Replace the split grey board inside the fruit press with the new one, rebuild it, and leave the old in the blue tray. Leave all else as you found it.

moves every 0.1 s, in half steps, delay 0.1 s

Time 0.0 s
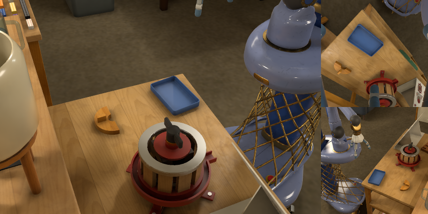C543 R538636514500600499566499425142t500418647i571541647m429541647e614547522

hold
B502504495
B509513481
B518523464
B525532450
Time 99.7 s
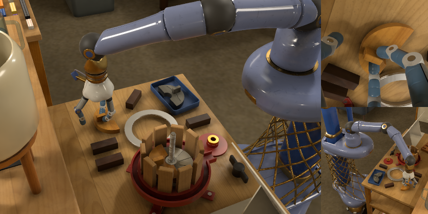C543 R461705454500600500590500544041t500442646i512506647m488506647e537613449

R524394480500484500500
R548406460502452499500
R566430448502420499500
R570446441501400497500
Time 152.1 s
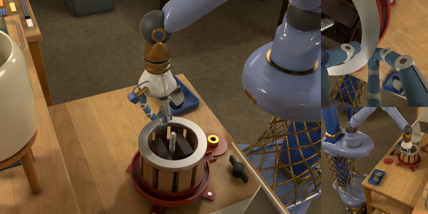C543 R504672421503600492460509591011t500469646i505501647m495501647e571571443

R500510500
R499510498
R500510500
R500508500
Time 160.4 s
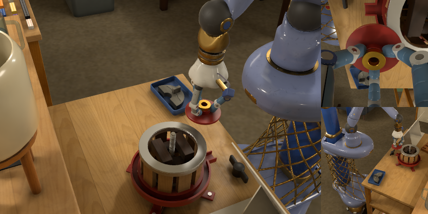C543 R531661420500600500401500512028t500478646i518511646m480511646e589555457

R432462424500498500500t500522489i479483485
R432476430
R453508451
R479532479
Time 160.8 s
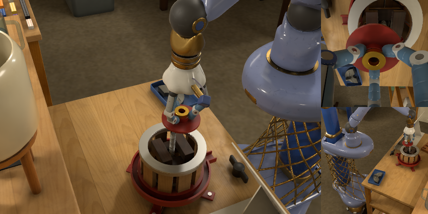C543 R516653403501600501401501511028t500478646i518511646m480511645e580565444

R496522495
R500506500
hold
hold
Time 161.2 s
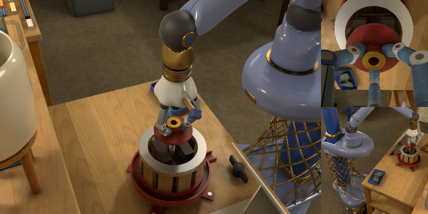C543 R513658400501600500401501511028t500478646i518511646m480511645e577569442

hold
R501502502
R503506501
R502508499
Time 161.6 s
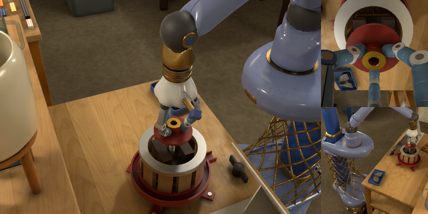C543 R513659400501600500401501511028t500478646i518511646m480511645e577569442

R500508500
R501508502498500501500
R501508502m522484486
R501506502
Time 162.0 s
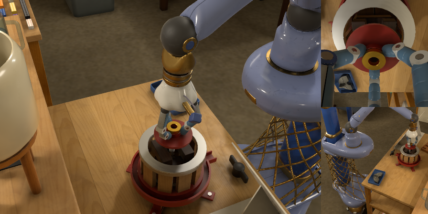C543 R513662400500600499401501511028t500478646i518511646m480511645e577569441

R500508500
R500508500
R501508502
R501508502
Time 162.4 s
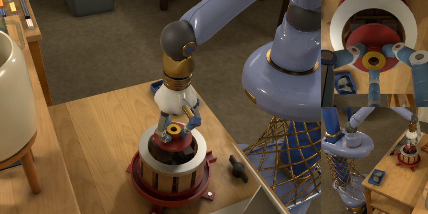C543 R513664400500600499401500511028t500478646i518511646m480511645e576570441

R500508500
R500508500
R500508500
R500506500i479482485m522484486
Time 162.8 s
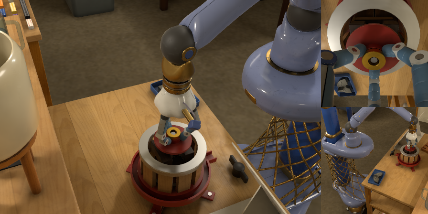C543 R513667400500600499401500511028t500478646i518511646m480511645e576571440

R503506501
R503508501
R500508500
R500508500
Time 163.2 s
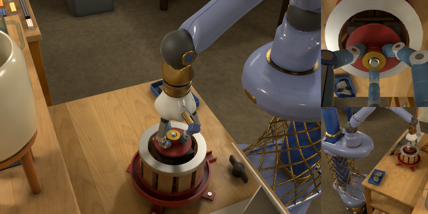C543 R513669400500600499401500511028t500478646i518510646m480511645e575571440

R500508500
R500508500
R502508499
R503508501
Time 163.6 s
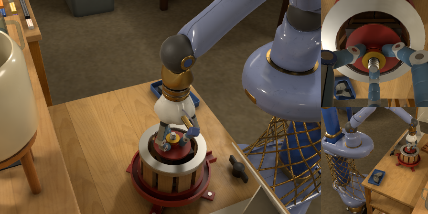C543 R513672400500600499401500511028t500478646i518510646m480511645e575572439

R500496500
R500496500
hold
hold
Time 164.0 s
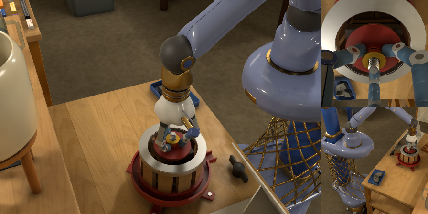C543 R513672400501600499401501511028t500478646i518510646m480511645e574573439

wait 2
Rt500518491i482485488m518486489
Rt500490499i505503499m494504499
Rt500492498m495503499
Rt500492497i505503498m495504498
R501502502t500491500i507504500m493505500
Rt500495502i508505502m494504502
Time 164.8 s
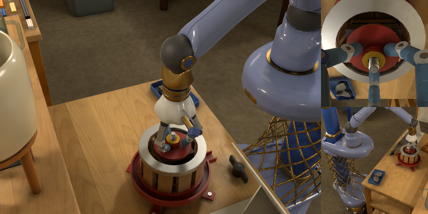C543 R513672400500600499401500511038t500471645i521512645m476513644e575572439

R500500500t500498502m496502502
Rt500501502i503502502
Rm500500501
hold
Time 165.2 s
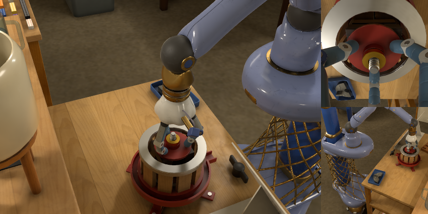C543 R513672400500600499401500511053t500466647i529517647m470517646e575573439

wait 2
R503476501t500499500i501501500
R510454502502496499500
R544454509502478499500
R577470513500456500500
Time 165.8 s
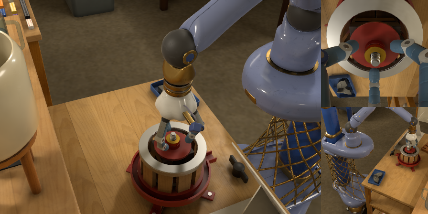C543 R514667400500600500400500510053t500465647i530518647m470517647e576570440

R596496517500430500500
R601520519502414499500
R606534520502406499500
R606540520502406499500
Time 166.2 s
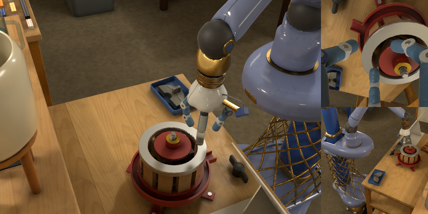C543 R534666404500600500408500461054t500465647i530518647m470517647e586560449

R596552517502406499500
R584568514501410497500
R565584512501426497500
R544590509501446497500
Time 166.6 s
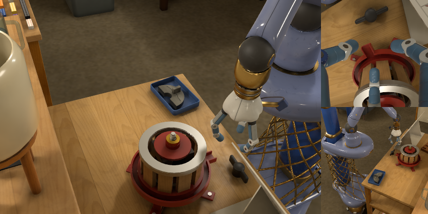C543 R555678408499600500456500410054t500465647i530518647m470517647e590557453

R522576505499472498500
R510554502
R503528503
R501508502500500500500
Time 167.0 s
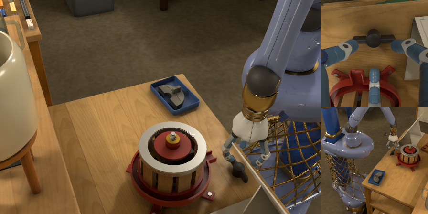C543 R561695409500600500480500402054t500465647i530518647m470517647e585563445

hold
hold
R498518501500496500500
R496538502500492500500
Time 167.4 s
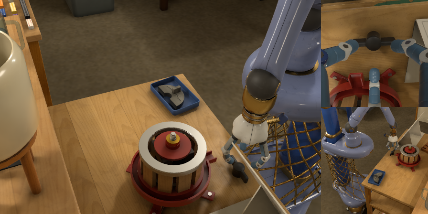C543 R562696410500600500480500402054t500465647i530518647m470517647e584563445

R496550500500490500500
R500550500498492501500
R501540502498496501500
R501526502
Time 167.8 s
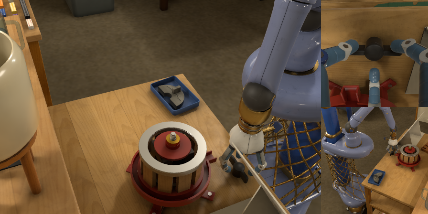C543 R561705410500600501486501401054t500465647i530518647m470517647e580570439

R500514500
hold
hold
hold
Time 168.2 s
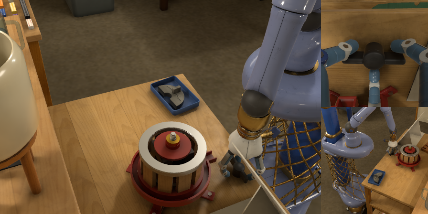C543 R561710410500600500487500401054t500465647i530518647m470517647e578572437

Rt500506500i496497500m504498500
hold
Rt500506500i496497500m504498500
Rt500506500i495497500m504497500
Rt500506500m504497500
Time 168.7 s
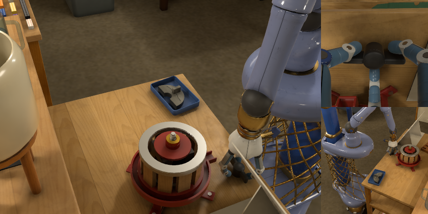C543 R561710410500600500487500401045t500471647i527515647m474515647e578572437

Rt500506500i495498500m504497500
Rt500506500i495497500m505498500
Rt500501499i495497500m505498500
Ri495497500m505498500
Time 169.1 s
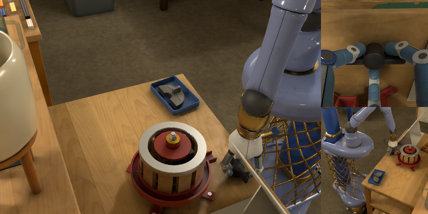C543 R561710410500600500487500401034t500476647i523513647m478512647e578572437

Ri495497500m501500500
Ri494497499
Ri493497499m500500499
Rt500503499i493497497m506496497
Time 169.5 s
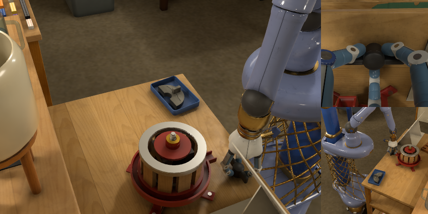C543 R561710410500600500487500401029t500476646i518509648m479512647e578572437

Rt500512496i484492491m517490492
Rt500519491i476487484m525485485
Rt500515493i481489488m521488489
Ri483490490m519489490
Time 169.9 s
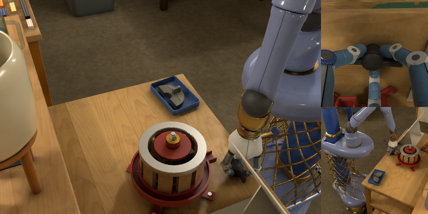C543 R561710410500600500487500401024t500478646i515508646m482511646e578572437

Rt500514494
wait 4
R500496500
hold
hold
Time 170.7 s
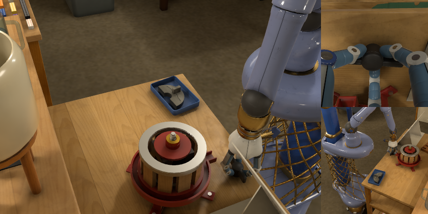C543 R561710410500600500487500401024t500478646i515508646m482511646e578572437

hold
R500474500
R498444501i484489490e526464528
R496414502
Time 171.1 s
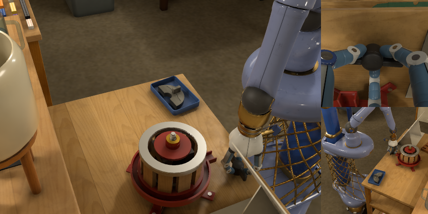C543 R561707410500600500487500401024t500478646i515508646m482511646e579571438

R493394499502506499500t500515493i483488489m520488489
R476390496502530499500t500518491i480487487m522486487
R455394492500556500500t500520490i477486485m524485485
R432406487500576500500t500521489i476486484m525484484
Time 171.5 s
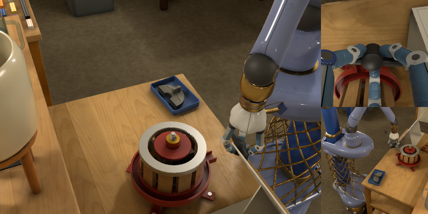C543 R557683409500600500472499404024t500478646i515508646m482511646e587559450

R419420482502586499500
R409426480502592499500
R406430482501594502500
R407430484501594502500
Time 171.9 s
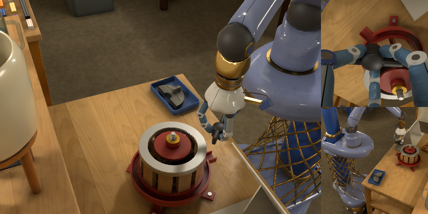C543 R539665405501600500419501442024t500478646i515508646m482511646e588558453

R407434484501590502500
R406448482499576503500
R411470484499558503500
R440506490499534503500
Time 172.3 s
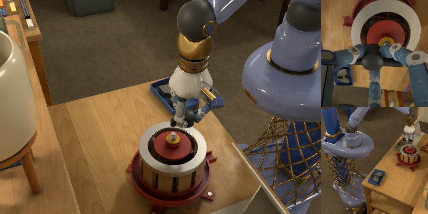C543 R518653401500600500400500501024t500478646i515508646m482511646e582563447

R476534496498512501500i477485485
R495526498
R500508500
hold
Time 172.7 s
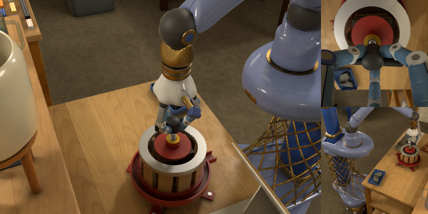C543 R513657400501600500401501512024t500478646i515508646m482511646e576568443

hold
hold
R500502500
R502508499
R503510501
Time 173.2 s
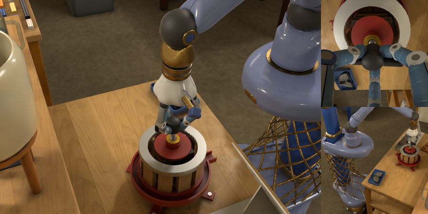C543 R513658400500600499401500511024t500478646i515508646m482511646e576568443

R503508501
R502508499
R500510500502500499500
R501510502
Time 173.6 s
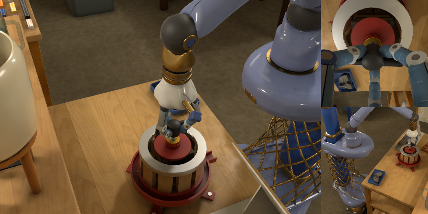C543 R513660400500600500401500511024t500478646i515508646m482511646e576569442

R500498500
Ri478484485m524483484
hold
hold
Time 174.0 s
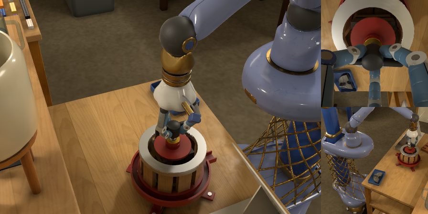C543 R513661400501600500401500511024t500478646i515508646m482511646e576569442

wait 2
R502498499500508500500
R500498500499544503500
R500500500499582503500
R501500502499598503500
